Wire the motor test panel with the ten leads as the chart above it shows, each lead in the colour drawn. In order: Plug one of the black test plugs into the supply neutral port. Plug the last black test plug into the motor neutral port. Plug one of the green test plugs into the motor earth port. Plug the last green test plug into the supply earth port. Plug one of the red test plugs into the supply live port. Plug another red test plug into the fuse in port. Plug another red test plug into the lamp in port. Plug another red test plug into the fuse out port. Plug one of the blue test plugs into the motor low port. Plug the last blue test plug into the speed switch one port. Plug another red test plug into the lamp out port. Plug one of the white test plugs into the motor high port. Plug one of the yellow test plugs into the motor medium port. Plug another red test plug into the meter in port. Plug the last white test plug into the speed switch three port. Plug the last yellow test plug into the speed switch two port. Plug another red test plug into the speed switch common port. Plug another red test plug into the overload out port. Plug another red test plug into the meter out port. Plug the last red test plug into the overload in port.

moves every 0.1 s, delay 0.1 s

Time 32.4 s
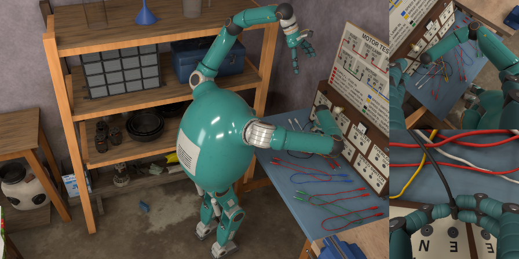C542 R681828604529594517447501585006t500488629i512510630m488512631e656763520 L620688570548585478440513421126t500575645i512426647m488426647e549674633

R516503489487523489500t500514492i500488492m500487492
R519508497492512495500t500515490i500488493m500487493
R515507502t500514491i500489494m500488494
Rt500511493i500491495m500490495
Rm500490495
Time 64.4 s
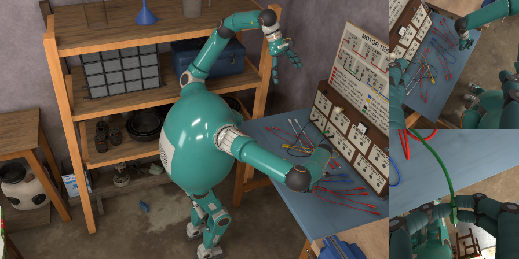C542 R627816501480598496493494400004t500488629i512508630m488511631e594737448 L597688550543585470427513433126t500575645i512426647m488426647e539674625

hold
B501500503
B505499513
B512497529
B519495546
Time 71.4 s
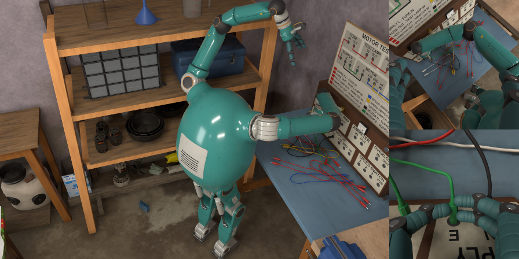C542 R684828627515599504468501595004t500488630i512508631m488510631e662758553 L617688588551585488457513411126t500575645i512426647m488426647e536674636

R504499500
hold
hold
hold
R502500500
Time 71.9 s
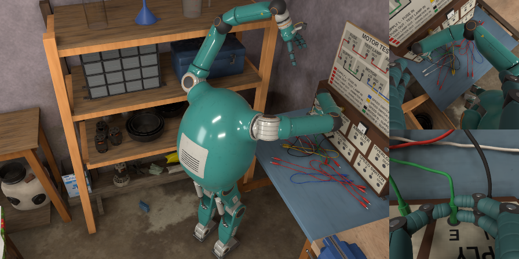C542 R684828627516599505468500595004t500488630i512508631m488510631e662757552 L618688588551585488457513411126t500575645i512426647m488426647e536674636

R500500499t500510493i500493495m500492494
Rt500499498i500504499m500502498
R499499499t500494500i500509500m500507499
R494493498t500493501i500510500m500507500
R488487496t500494501m500506500
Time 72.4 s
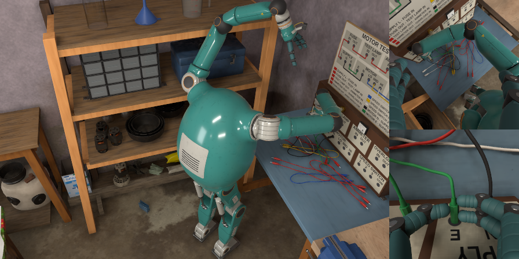C542 R683827626516599505469500595014t500484629i512515630m488515630e663757551 L618688588551585488457513411126t500575645i512426647m488426647e536674636

R481482494t500497500i500503500m500503500
R474480491m500501500
R467482489t500501500
R464487488t500501500
R467491490
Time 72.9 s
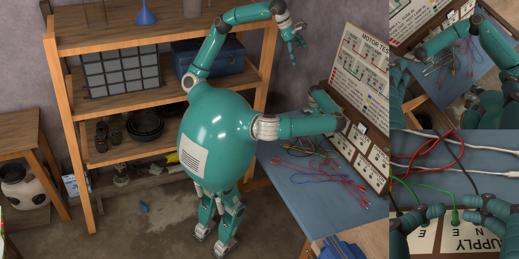C542 R668818621516599505469500595019t500481629i512518631m488518630e664752544 L618688588551585488457513411126t500575645i512426647m488426647e536674636

R475493492
R486497496
R495499499
hold
hold
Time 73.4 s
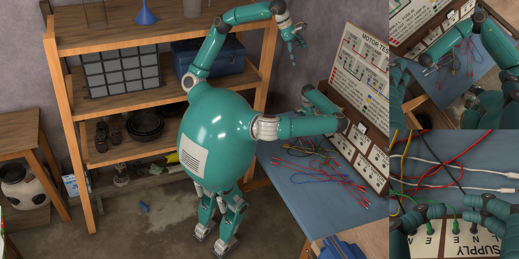C542 R661816619516599505469500595019t500482629i512518631m488518630e664751543 L618688588551585488457513411126t500575645i512426647m488426647e536674636

R500500500 B500500499
B499497489
B498492472
B496488454
B495485445
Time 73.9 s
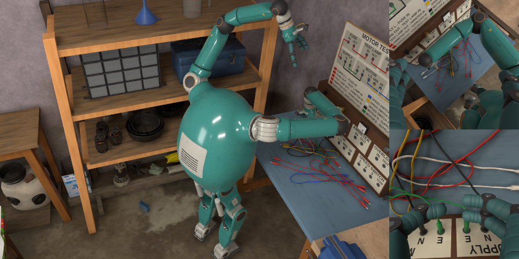C542 R665816611516599504474500597019t500482629i512518631m488518630e664751537 L619688583550585485452513413126t500575645i512426647m488426647e539674635

B495485446
B497488457
B498494475
hold
hold
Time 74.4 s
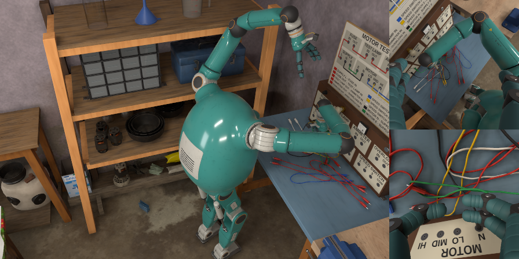C542 R672816585516599502489500599019t500482629i512518631m488518630e659751510 L623688563547585478440513421126t500575645i512426647m488426647e553674627

hold
hold
hold
hold
hold
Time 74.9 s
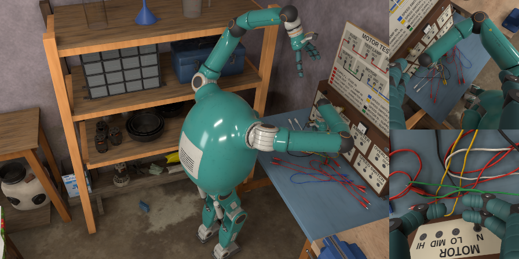C542 R672816586517599502488500599019t500482629i512518631m488518630e659751511 L623688564548585478440513421126t500575645i512426647m488426647e552674628

R504500490
R508500478
R513500465
R516500456
R518500450
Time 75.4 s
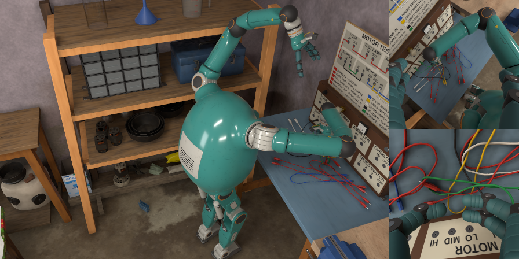C542 R677816572517599502489500599019t500482629i512518631m488518630e657750498 L623688564548585478440513421126t500575645i512426647m488426647e552674628

R519500448
R520500447
R520500447500502500500
R520500447501514500500e481485466
R519500447501526499500e482486471
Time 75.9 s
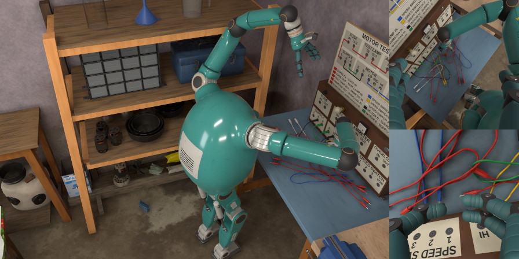C542 R687816544517599501497499600019t500482629i512518631m488518630e648743476 L623688564548585478440513421126t500575645i512426647m488426647e552674628

R519500448501534499500e484488477
R519501448501537499500
R521499448501538498500
R520501447500538498500
R520503448500538498500
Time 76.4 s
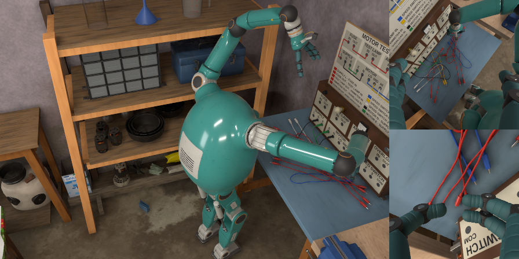C542 R697816518517598493554497584019t500482629i512518631m488518630e642739467 L623688564548585478440513421126t500575645i512426647m488426647e552674628

R519508451500537498500
R515522461500533498500
R510533472499528498500
R505534486499516499500
R502526496
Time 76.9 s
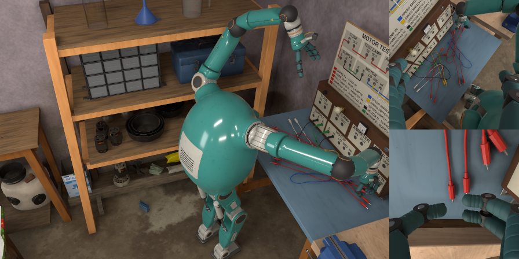C542 R704828497513598483592494539019t500482629i512518631m488518630e641743466 L623688564548585478440513421126t500575645i512426647m488426647e552674628

R500515500500501499500
hold
hold
hold
R499509498500496500500
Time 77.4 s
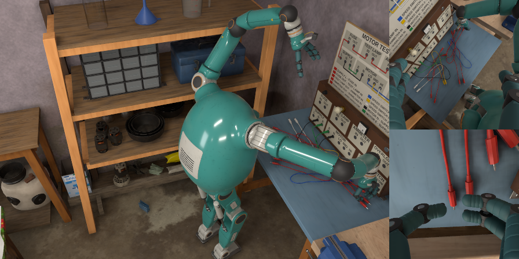C542 R704832497514598483592494538019t500482629i512518631m488518630e641745466 L623688564548585478440513421126t500575645i512426647m488426647e552674628

R499518496500493500500
R499520497
R499516499
R497511498500501500500e502501502
R495506497500504500500
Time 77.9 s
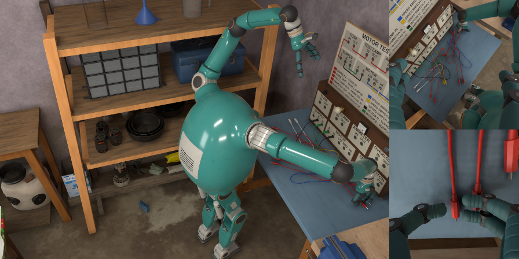C542 R704840496515598484590493543019t500482629i512517630m488518630e642747466 L623688564548585478440513421126t500575645i512426647m488426647e552674628

R493504496499507501500i500500501
R494503496499508501500
R496504497
R498506498500502501500i500500501
hold
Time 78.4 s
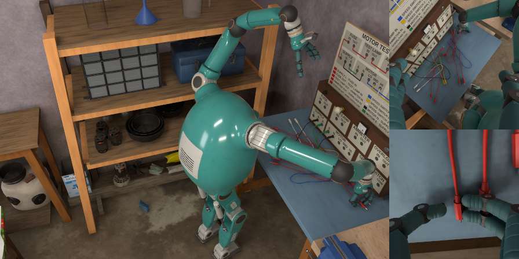C542 R702840495513598483593493535019t500482629i512518630m488518630e642747466 L623688564548585478440513421126t500575645i512426647m488426647e552674628

R499506498499501501500
Ri500500502
hold
R498505498i500499502
R499503498
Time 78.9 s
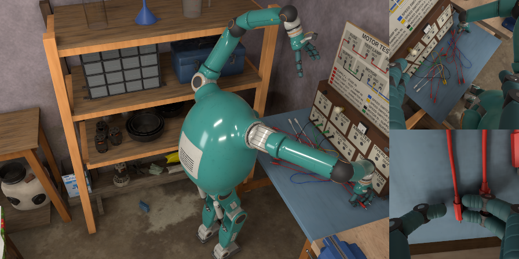C542 R702840495514598484594492534019t500482629i512518630m488518630e641747466 L623688565548585478440513421126t500575645i512426647m488426647e553674628

R498501498499501502500
R496501497499504502500
R494501497499508501500
R493502497499509501500
R494503497499507501500
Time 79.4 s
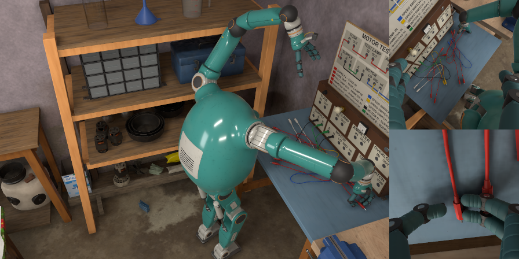C542 R699840494512598482596493526018t500482629i512517632m488518630e641746465 L623688564548585478440513421126t500575645i512426647m488426647e552674628

R497503499500504501500i500500499m500499500
R499503500
Ri500501499
hold
R499502500
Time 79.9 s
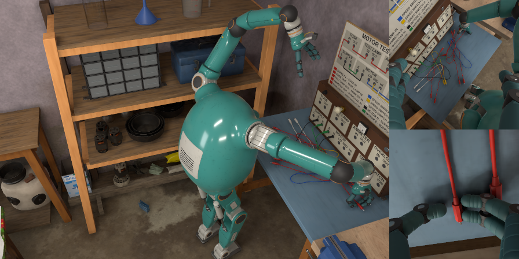C542 R698841494510598481597494522018t500482629i512517630m488518630e641747465 L623688564548585478440513421126t500575645i512426647m488426647e552674628

hold
Ri500501501
Rt500504500i500497501m500496500
Rt500505500i500496501
Rm500495500
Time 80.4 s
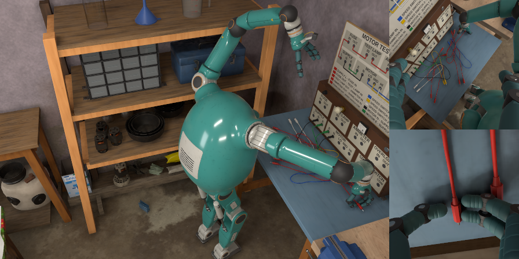C542 R698841494510598481597494522013t500485629i512516630m488515630e641747465 L623688564548585478440513421126t500575645i512426647m488426647e552674628

Rt500503500i500496501m500495500
Rt500503500i500496501m500495500
Rt500498500i500496501m500501500
Ri500496501
Rt500503498i500499499m500497498
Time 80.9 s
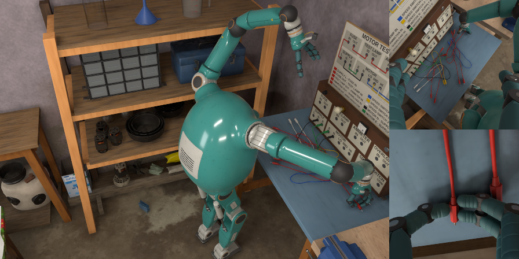C542 R698841494510598482597494522009t500485630i512511630m488513631e641747465 L623688564548585478440513421126t500575645i512426647m488426647e552674628

Rt500511494i500495497m500491496
Rt500516490i500491494m500487493
R500499500i500489494m500487493
R500490500t500514490
R499479500t500511493i500492496m500489495
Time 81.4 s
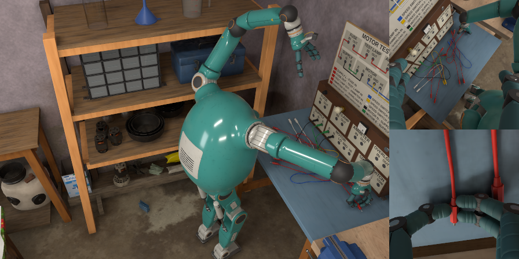C542 R698840494510598481597494522005t500488629i512510629m488511630e641746465 L623688564548585478440513421126t500575645i512426647m488426647e552674628

R491467497t500510494i500493497m500490496
R481461494
R472461490t500511493i500492496m500490495
R466466489t500512492i500491495m500489494
R467473489t500514491i500490494m500487493
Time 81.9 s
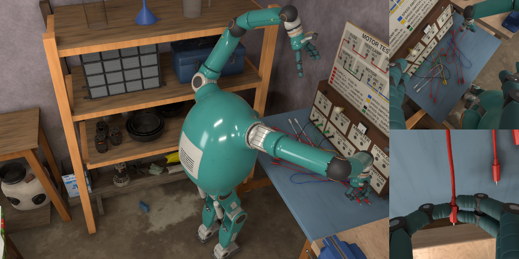C542 R687821490511598481597494522005t500488629i512510630m488511630e630732457 L623688564548585478440513421126t500575645i512426647m488426647e552674628

R473480492t500514490i500489493m500487492
R485490495
R495497498t500513491i500491494m500488493
Rt500510494i500493496m500490495
hold
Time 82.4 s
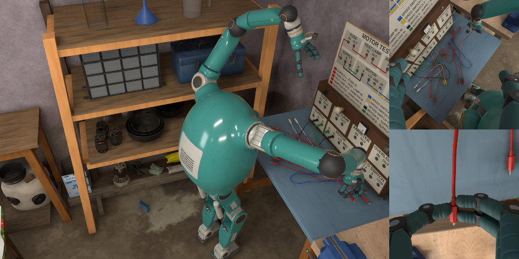C542 R680816488510598481597494522005t500488629i512510630m488511630e624726454 L623688564548585478440513421126t500575645i512426647m488426647e552674628

B500500501
B501502511
B502504528
B503507546
B504508556
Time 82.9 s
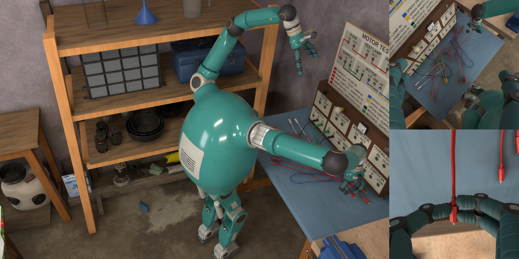C542 R685816500511598482595494529005t500488629i512510630m488511630e631726462 L622688572549585482446513417126t500575645i512426647m488426647e547674630

B504508555
Rt500511493i500492496m500489495 B504506546
B502504529
hold
hold
